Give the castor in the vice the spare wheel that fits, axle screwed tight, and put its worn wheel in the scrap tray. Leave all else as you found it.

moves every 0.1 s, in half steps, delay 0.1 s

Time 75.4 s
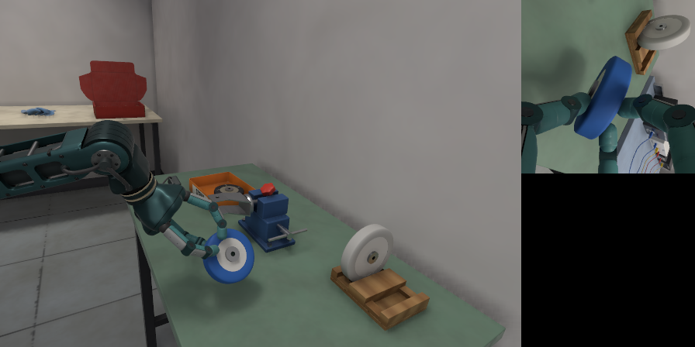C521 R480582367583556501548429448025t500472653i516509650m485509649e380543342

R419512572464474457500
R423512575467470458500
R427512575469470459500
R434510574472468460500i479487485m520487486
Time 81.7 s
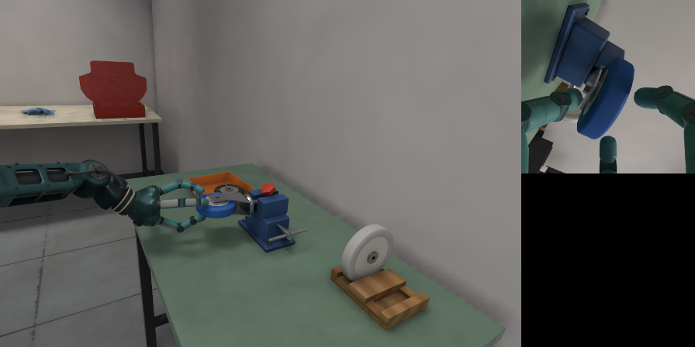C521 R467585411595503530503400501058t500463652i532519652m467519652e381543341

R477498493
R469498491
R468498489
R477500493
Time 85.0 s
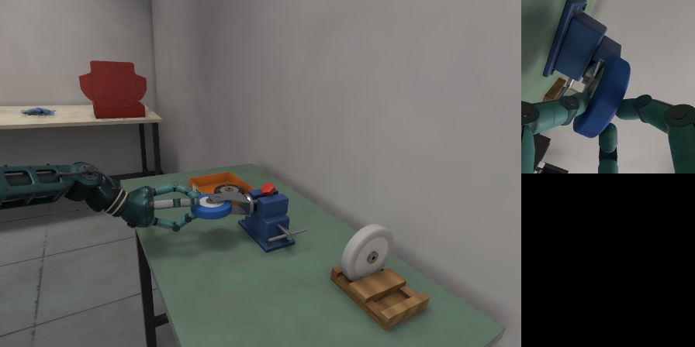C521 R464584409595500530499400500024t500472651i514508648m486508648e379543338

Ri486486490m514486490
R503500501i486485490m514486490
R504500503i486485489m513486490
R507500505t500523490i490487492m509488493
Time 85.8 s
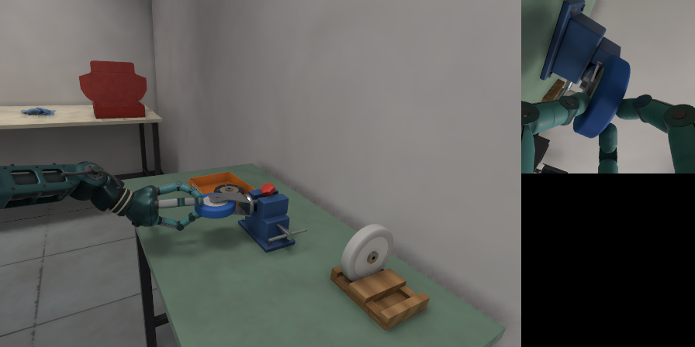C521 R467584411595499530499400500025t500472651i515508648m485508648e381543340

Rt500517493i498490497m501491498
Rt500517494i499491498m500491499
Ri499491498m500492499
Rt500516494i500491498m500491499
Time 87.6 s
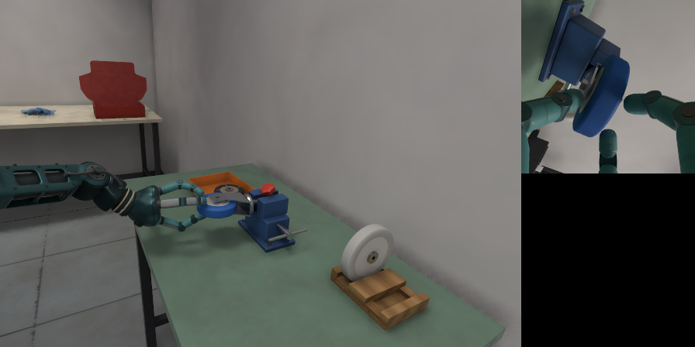C521 R467584411595499531499400500047t500462652i525514651m475514651e381543341

Rt500502500m496502501
R498502501i502501500
R498504501
R500506500
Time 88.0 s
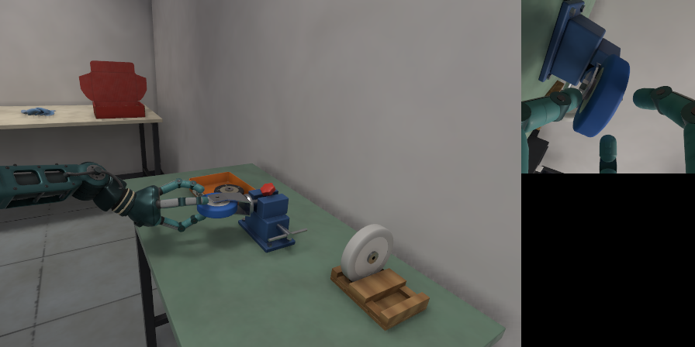C521 R467584411595499531499400500057t500463652i532518652m468518652e381543341

R499504498
R496502497
R489500496
R480500494
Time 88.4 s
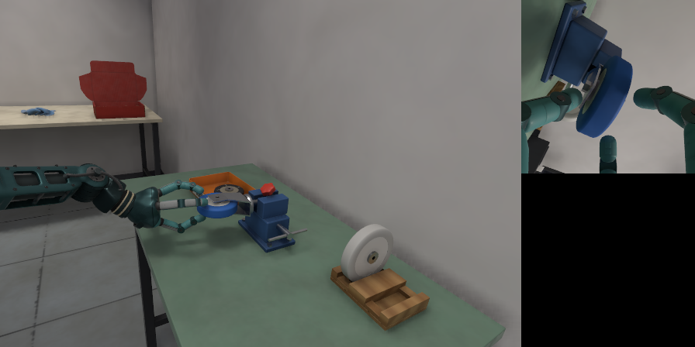C521 R467585411595499531499400500057t500463652i532518652m468518652e381543341

R471500490
R466500490
R473500491
hold
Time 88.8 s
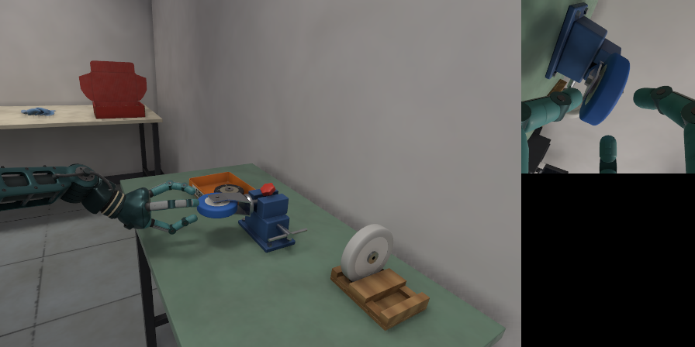C521 R462585410595499531499400500057t500463652i532518652m468518652e379543337

R497500499
hold
hold
R495488504504504513500t500502500i498499500m503498500
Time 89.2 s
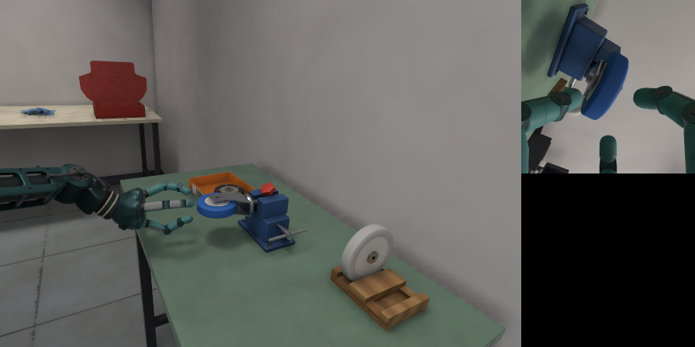C521 R459585409595499531499400500057t500463652i532518652m468518652e379543336

R490476511510508526500t500505499i494496499m507496498
R489468519514508533500t500501500i498499500m502499500
R493464521512508534500i501501500m498501500
R501458526512510534500i503502501
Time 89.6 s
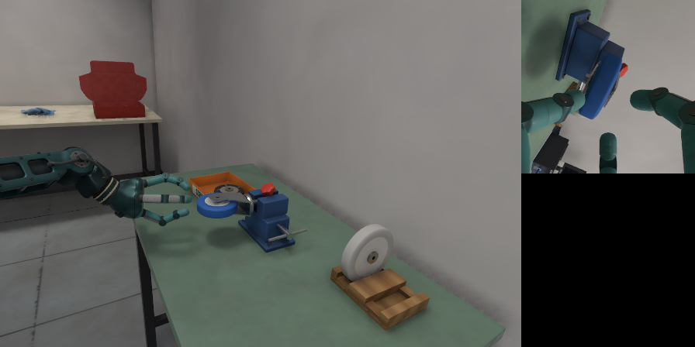C521 R458582410596510527512401495050t500466652i529517652m472516652e379543335

R513456527513510536500
R526456525515510535500
R534460526514510533500
R547466524512510534500
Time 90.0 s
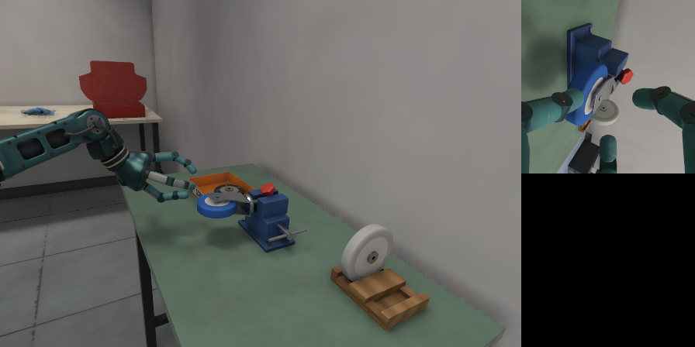C521 R459574415592533523537408484055t500464652i531518653m469518652e382543343

R558472519512510534500
R568478516512510534500
R575486513512510534500
R580490510513510536500
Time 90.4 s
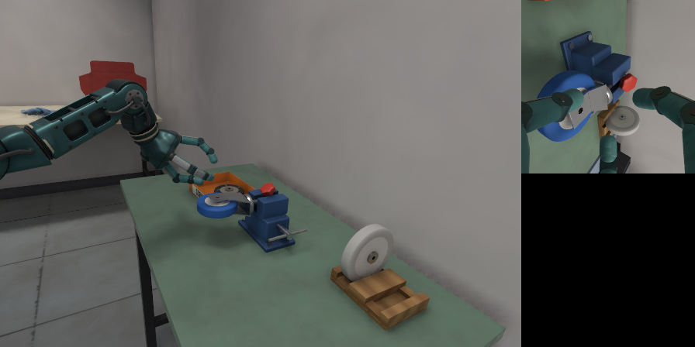C521 R471568420581555521559425471055t500464652i531518653m469518652e393541356

R581496508513510536500
R580500506514510533500
R577506503514508533500
R574510502512508534500
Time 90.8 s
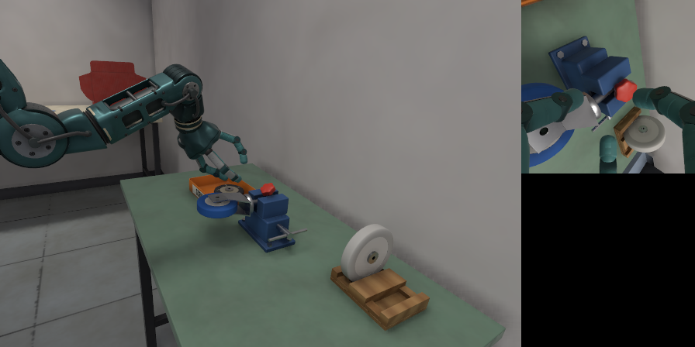C521 R486567422567571521572443462055t500464652i531518653m469518652e412534365

R568514503512510534500
R556516502511510532500
R544516499511508528500
R523510498508504516500
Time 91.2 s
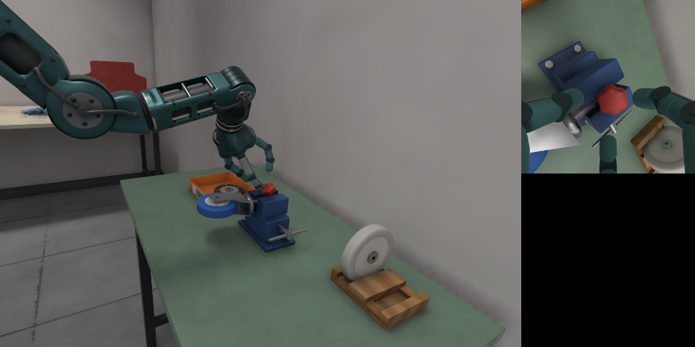C521 R501570423549584524581466452055t500464652i531518653m469518652e431522369

hold
hold
hold
R498500501
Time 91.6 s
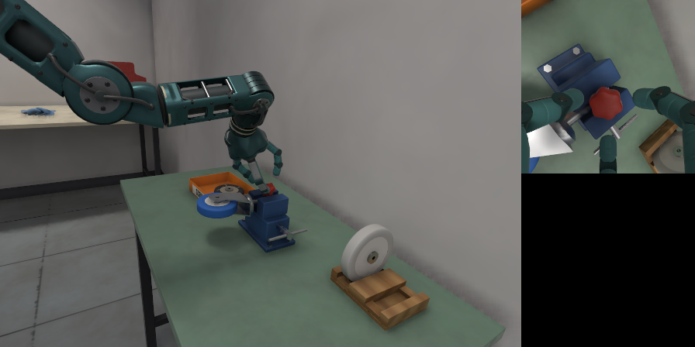C521 R505571423541587527583477448055t500464652i531518653m469518652e437517369

hold
R503508501t500501500i498499500m501500500
R508522503501500502500t500505499i492496498m507496499
R512528506t500502500i498499500m501499500
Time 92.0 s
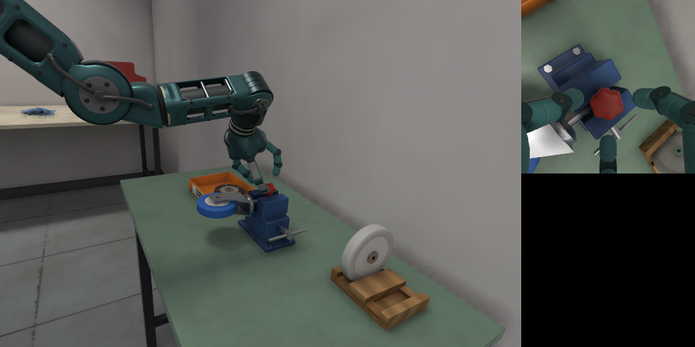C521 R505572423541587527582477449055t500464652i531518653m469518652e437517369

R510524506t500504499i494497498m505497499
R506516504t500499501i502501501m499501501
hold
hold
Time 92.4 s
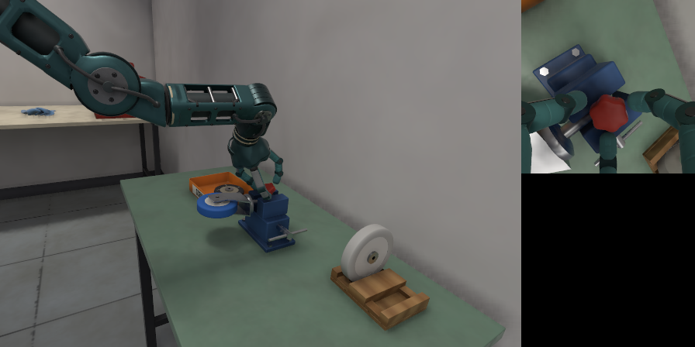C521 R507577424541587527583478448046t500468652i526515651m473516652e439514370

Rt500501500i500500501m500500501
R500504500t500504499i495497499m504498499
Rt500507498i490494497m508495497
Rt500508498i489494496m510494497
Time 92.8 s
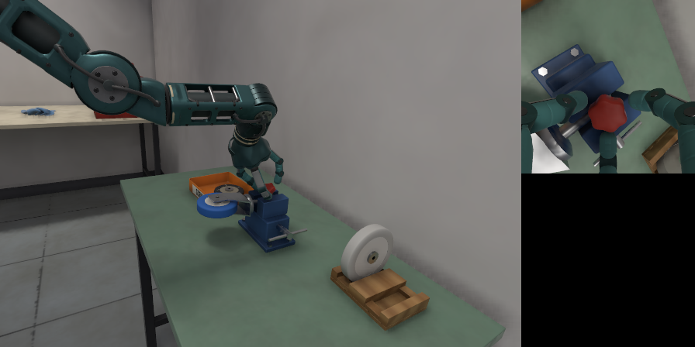C521 R507577424541587527583477448043t500470652i526515652m475515652e440514370

Rt500504499i495497498m505497499
Rt500495501i506503501m494503502
Rt500501500i496498499m503498499
R499500503t500512496i483490493m516491493
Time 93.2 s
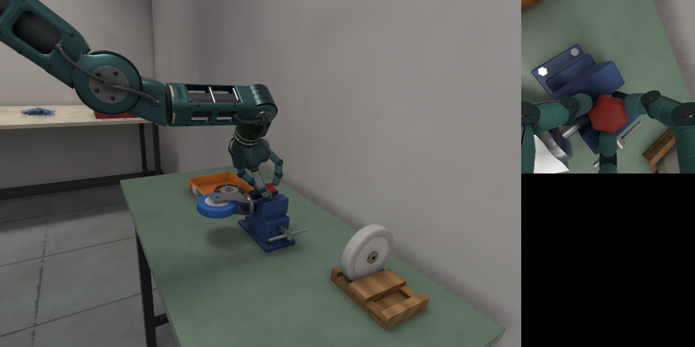C521 R507577424541587527583477448038t500472651i524514651m476514651e440514370

Rt500523490i471484484m528484484
Rt500521490i472484483m528484483
Rm528484483
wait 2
R497496499
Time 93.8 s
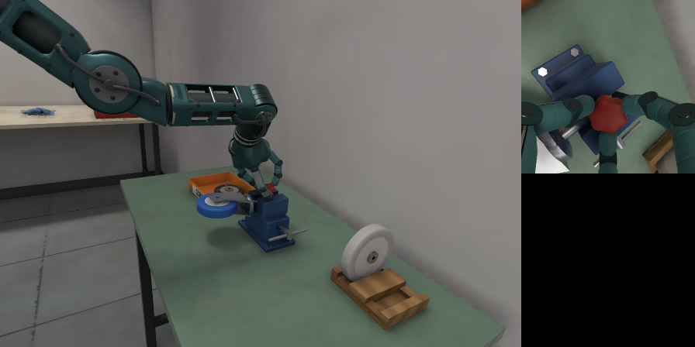C521 R507577424541587527583477448031t500476650i520512651m479512651e440513371

R494488496
R488478494
R485470492
R483462488
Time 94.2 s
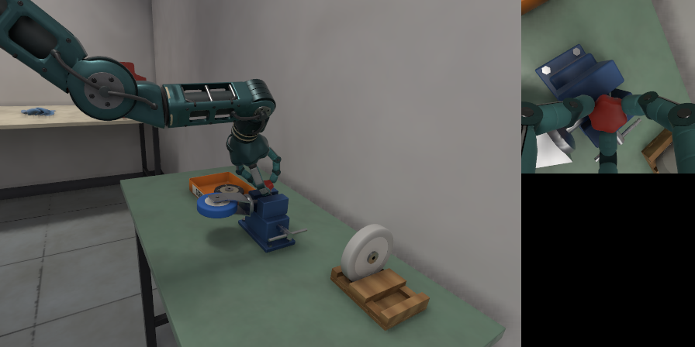C521 R506574423541587527583477448031t500476650i520512651m479512651e438516370

R482456486
R480456485
R480458485
R479464488502510504500
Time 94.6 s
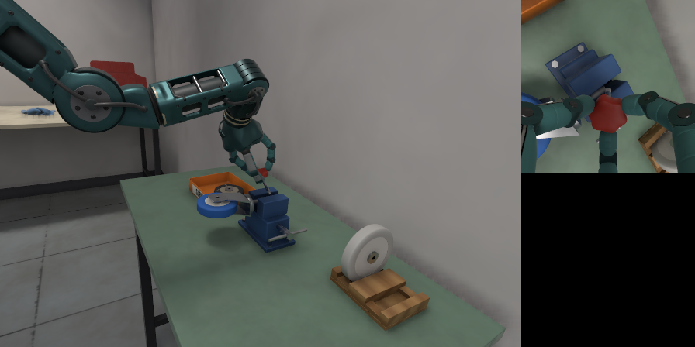C521 R501565420541587527583477448031t500476650i520512651m479512651e434520367

R475468490502522508500
R474474492502534513500
R472480493502540514500
R472486493503546516500
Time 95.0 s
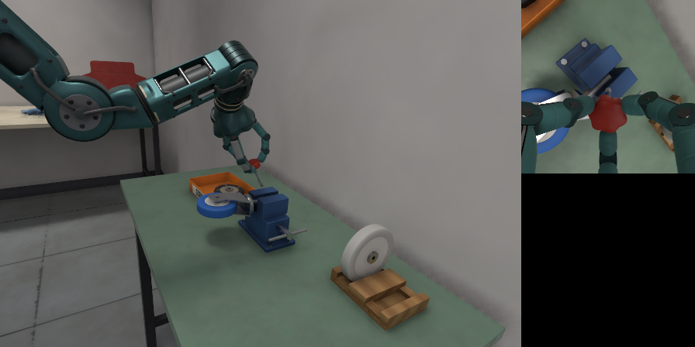C521 R496559418539589521573483434031t500476650i520512651m479512651e430524366

R472488493504550518500
R471490496503554521500
R471494496503556521500
R473498495503556521500
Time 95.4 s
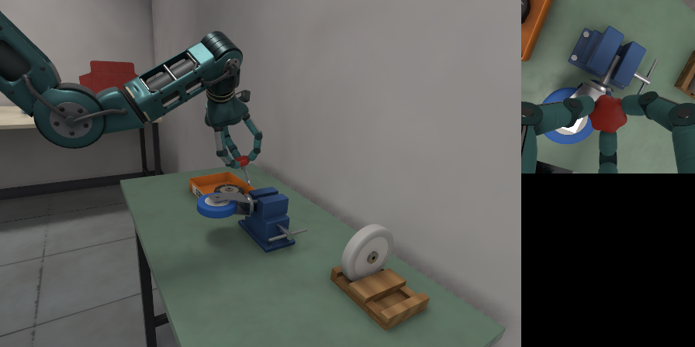C521 R490556417532594510545494411031t500476650i520512651m479512651e426526366

R473500495505556520500
R474502497505558520500
R474506497503556521500
R476508496503554521500
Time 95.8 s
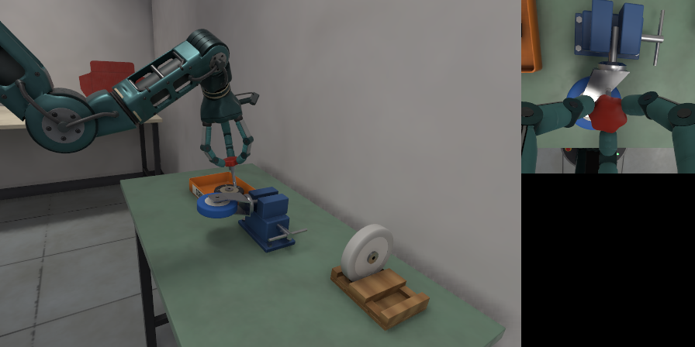C521 R484557415520598501504501400031t500476650i520512651m479512651e422529366

R479510497504552518500
R481514498503548516500
R484516499503544516500
R488514499502536514500
